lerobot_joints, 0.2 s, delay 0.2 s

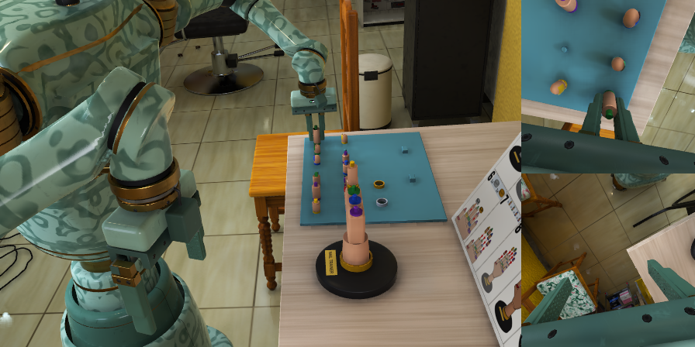R joints 93 69 -64 111 149 -141 96, 440 -363 1045, 0 0 -100, 0 100 0, 110. L joints 78 88 -101 110 -123 69 -66, 353 472 782, 2 0 -100, -96 -28 -2, 17. Torso joints 281. Base. Camera 741 -744 1463, -36 77 -52, 93 36 -11
{"right_j1.pos": 92.9, "right_j2.pos": 68.8, "right_j3.pos": -64.0, "right_j4.pos": 110.7, "right_j5.pos": 149.1, "right_j6.pos": -140.6, "right_j7.pos": 96.5, "right_grip.pos": 100, "left_j1.pos": 78.3, "left_j2.pos": 88.2, "left_j3.pos": -101.0, "left_j4.pos": 110.3, "left_j5.pos": -122.9, "left_j6.pos": 69.2, "left_j7.pos": -66.5, "left_grip.pos": 15, "t1.pos": 281.3, "forward.pos": 0.0, "left.pos": 0.0, "turn_left.pos": 0.0}

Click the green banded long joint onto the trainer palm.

{"right_j1.pos": 92.8, "right_j2.pos": 68.7, "right_j3.pos": -64.0, "right_j4.pos": 110.6, "right_j5.pos": 149.0, "right_j6.pos": -140.6, "right_j7.pos": 96.4, "right_grip.pos": 100, "left_j1.pos": 80.7, "left_j2.pos": 89.3, "left_j3.pos": -97.6, "left_j4.pos": 114.3, "left_j5.pos": -124.2, "left_j6.pos": 76.7, "left_j7.pos": -67.2, "left_grip.pos": 0, "t1.pos": 281.3, "forward.pos": 0.0, "left.pos": 0.1, "turn_left.pos": 0.0}
